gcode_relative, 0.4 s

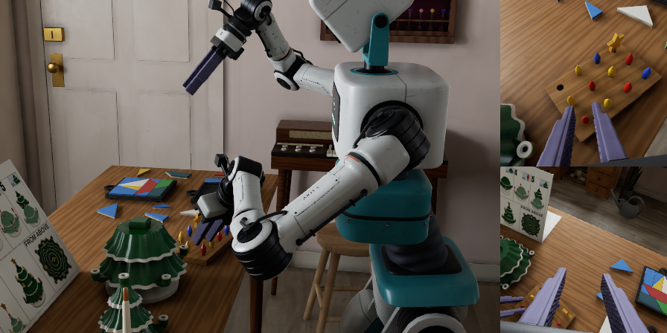R 493 -239 393, 62 16 -77, 25 -97 0, 52. L 440 -61 63, 41 -47 -78, -75 -66 0, 25. Base. Camera 244 1419 689, 6 -96 -29, -100 -6 1

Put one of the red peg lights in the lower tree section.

T2 G91 G1 X0.3 Y-0.5 Z-22.8
